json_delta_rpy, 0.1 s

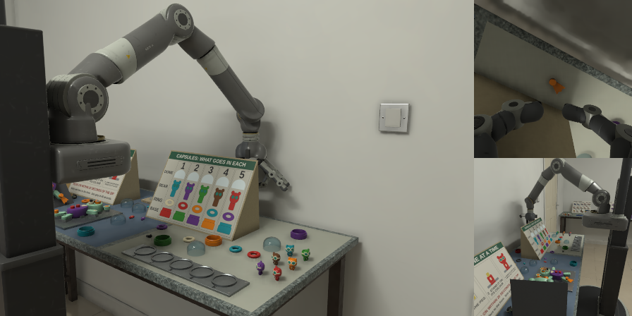R 677 -45 124, 4 0 -100, 49 -87 2, 23, tips 0 -24 158, 30 125 157, 0 22 160, -30 124 157. Base. Camera -376 -929 441, 73 67 -15, 67 -74 1

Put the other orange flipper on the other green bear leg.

{"arm": {"position": {"x": 0.4, "y": -0.4, "z": -8.5}}}
